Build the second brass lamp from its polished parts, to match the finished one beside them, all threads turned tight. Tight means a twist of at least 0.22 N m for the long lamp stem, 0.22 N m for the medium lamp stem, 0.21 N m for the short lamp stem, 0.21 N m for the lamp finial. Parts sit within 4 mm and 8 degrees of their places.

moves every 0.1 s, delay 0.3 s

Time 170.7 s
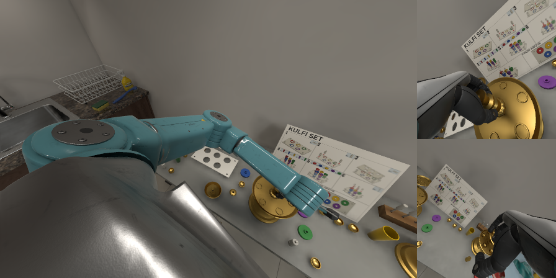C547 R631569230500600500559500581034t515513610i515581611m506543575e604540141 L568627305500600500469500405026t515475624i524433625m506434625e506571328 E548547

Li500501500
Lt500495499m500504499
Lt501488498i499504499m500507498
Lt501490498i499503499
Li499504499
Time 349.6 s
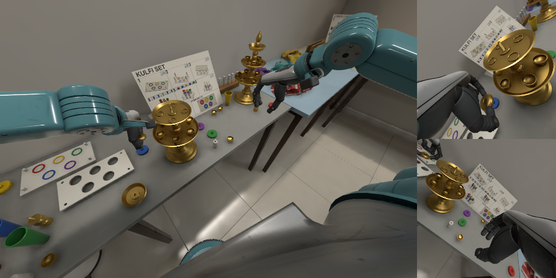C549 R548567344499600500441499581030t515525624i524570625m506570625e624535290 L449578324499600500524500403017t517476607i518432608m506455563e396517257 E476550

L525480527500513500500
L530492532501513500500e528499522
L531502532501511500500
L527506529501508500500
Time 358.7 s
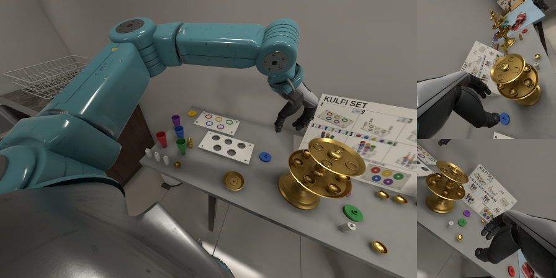C546 R624569241500600501546499589030t515525624i524570625m506570625e610537148 L555566329501600501403501476046t515484624i524424626m506422625e457521340 E539546

L457521521500504501500
L458522521500504501500i500499500
L458522522500504501500
L457521522500504501500
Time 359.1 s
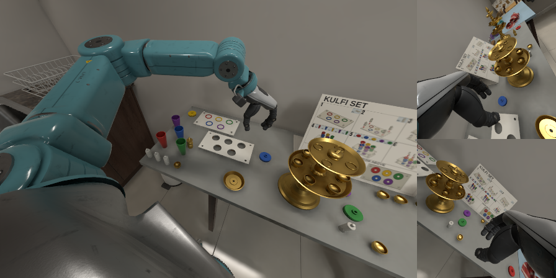C546 R624568241500600501546499589030t515525624i524570625m506570625e610537147 L534575339501600500402501482043t515482624i524425626m506424625e437529340 E539546

L458521521500504500500
L458521521500504500500
L458521522500504500500
L457521522500504501500
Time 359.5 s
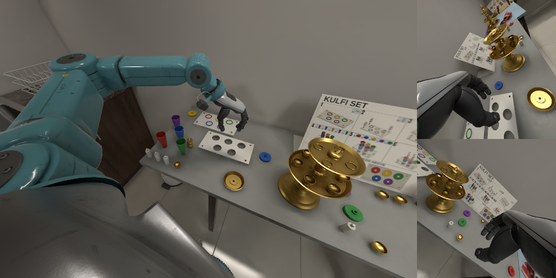C546 R624568241500600501546499589030t515525624i524570625m506570625e610537147 L515584349501600500401501488043t515482624i524424626m506424625e420535334 E539546

L457522521500504501500
L458523521500504500500
L460524521500504500500
L464525519500504501500
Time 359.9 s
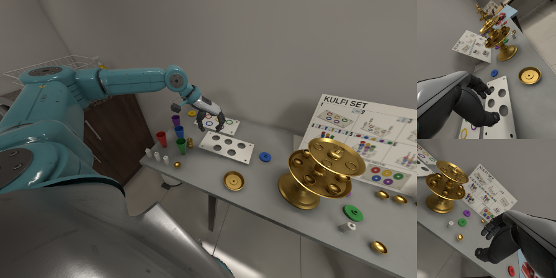C546 R624568241500600501546499589030t515525624i524570625m506570625e610537147 L499592357500600500400500494043t515482624i524424626m506424625e409539327 E539546

L469525515500503501500
L481522509501502500500
L492517504501501500500
L498509501
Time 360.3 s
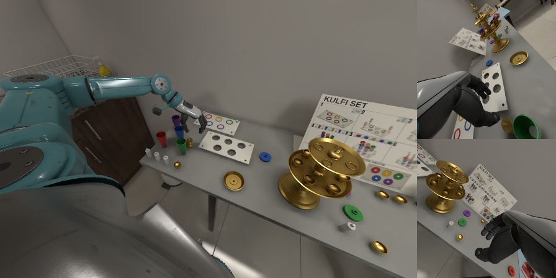C546 R624568241500600501546499589030t515525624i524570625m506570625e610537147 L483603365500600499400500499043t515482624i524424626m506424625e404540323 E539546

hold
L500500500
hold
hold
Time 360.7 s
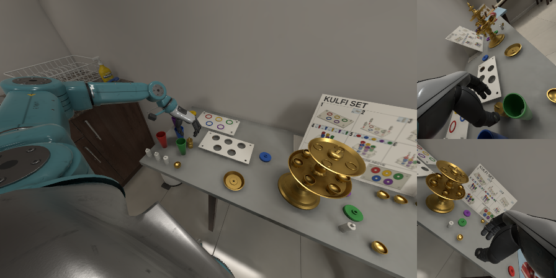C546 R624569241500600501546499589030t515525624i524570625m506570625e610537148 L479609367500600500400500501043t515482624i524424626m506424625e404541323 E539546

L501504500
L501509500
L501517500
L501523500500501501500
L500525500e508502507
L500522500500500500500
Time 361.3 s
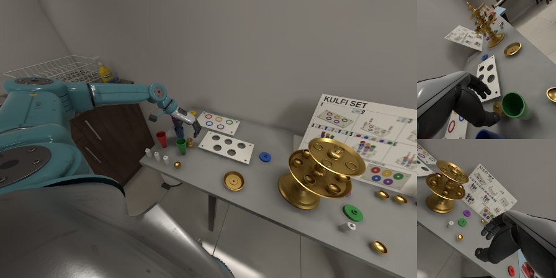C546 R624568241500600501546499589030t515525624i524570625m506570625e610537148 L479613367500600500400500501043t515482624i524424626m506424625e405542324 E539546

L500516501
L499511499
L500505500
hold
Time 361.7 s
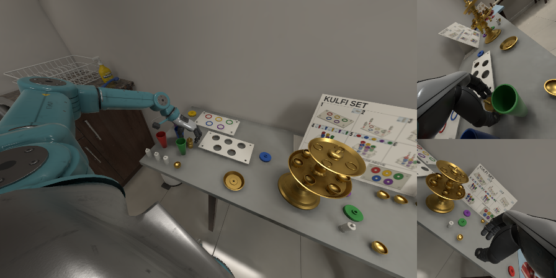C546 R624568241500600501546499589030t515525624i524570625m506570625e610537147 L479621367500600500400500501043t515482624i524424626m506424625e408543326 E539546

L500500500
hold
Lt500498500i500503500m500503500
Lt500495500i500505500m500505500
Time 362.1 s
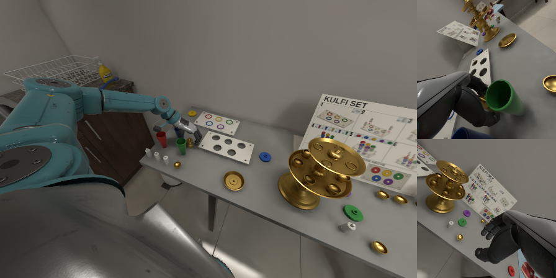C546 R624568241500600501546499589030t515525624i524570625m506570625e610537148 L479623367500600500400500501043t515482624i524424626m506424625e409543327 E539546

Li500505500
Lt500496500i500505500m500505500
Lt500496500i500505500m500505500
Lt500496500i500506500m500505500
Lt500496500i500506500m500505500
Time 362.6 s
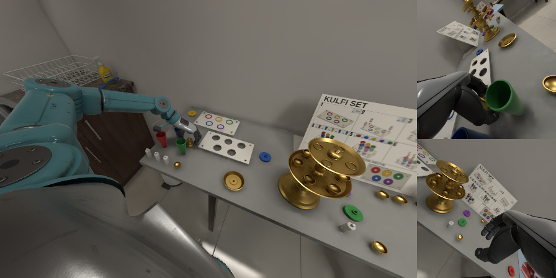C546 R624568241500600501546499589030t515525624i524570625m506570625e610537148 L479623367500600500400500501033t516478624i524430626m506429625e409543327 E539546

Lt500496500i500506500m500505500
Lt499500500i500502500m500501500
Lt500492498i499504498m500503498
Lt501484496i499507497m500506497
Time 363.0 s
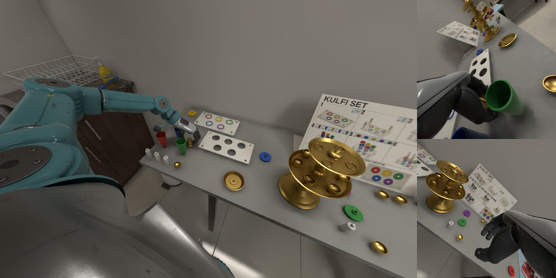C546 R624568241500600501546499589030t515525624i524570625m506570625e610537148 L479623367500600500400500501025t516475625i524436626m506435626e409543327 E539546

Lt502480494i498510497m499508497
hold
Lt502481494i498511497m499509497
Lm500509497
L500496500
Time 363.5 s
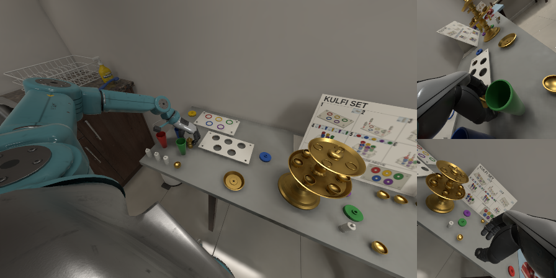C546 R624568241500600501546499589030t515525624i524570625m506570625e610537148 L479623367500600500400500501022t515473624i524436625m506435625e409543327 E539546

L500491500
L501483500
L501476501500498500500
L503470505500492500500
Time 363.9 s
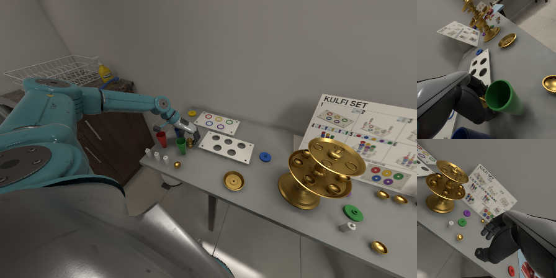C546 R624568241500600501546499589030t515525624i524570625m506570625e610537147 L479622367500600500400500501022t516473624i524436626m506436625e408543326 E539546

L506469509500484500500
L511474509500476500500
L515481505499472500500
L520487498499470500500
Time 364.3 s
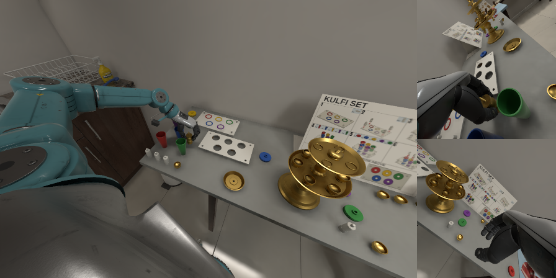C546 R624568241500600501546499589030t515525624i524570625m506570625e610537147 L480612368500600500400500493022t516473624i524436626m506436625e405541324 E539546

L523491492500470500500
L525494488500469500500
L526495486500469500500
L526496485501468500500e522498517
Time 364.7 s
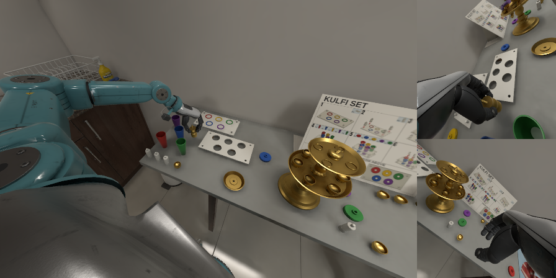C546 R624568241500600501546499589030t515525624i524570625m506570625e610537147 L487605369499600499412499453020t516471624i524436626m506436625e405540324 E539546

L527496483501466499500t501483495m500509496e531498521
L524496480501467499500e538499522
L518497478500469499500
L509497480500476499500
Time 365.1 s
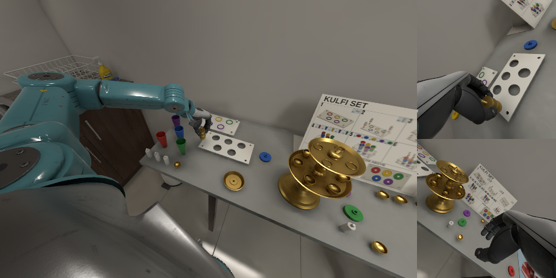C546 R624568241500600501546499589030t515525624i524570625m506570625e610537147 L500603362499600499447499415020t516471624i524436626m506436625e415540331 E539546

L501498483500485500500
L497500489500492501500
L498500495
hold
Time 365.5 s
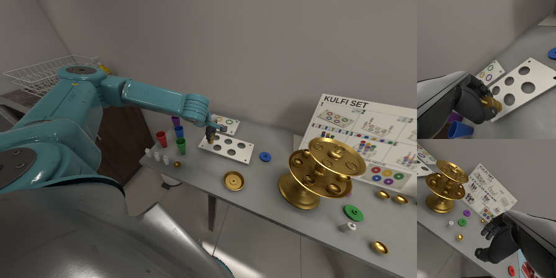C546 R624568241500600501546499589030t515525624i524570625m506570625e610537147 L504602354501600500478500402020t516471624i524436626m506436625e426540337 E539546

L500499500
hold
R500499500 L500497500
R500494499e499492499 L500493500e497503497
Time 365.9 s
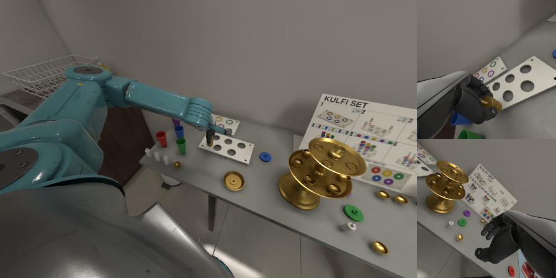C546 R624568241500600501546499589030t515525624i524570625m506570625e610537147 L504602352500600500482500402020t516471624i524436626m506436625e427540337 E539546

R500487499e498484498 L500486500e496502495
R499480499e499479499 L499481499e496495494
R499477499e499477500 L499477499500500499500e497490495
R500473500e500476500 L500472500e497488495
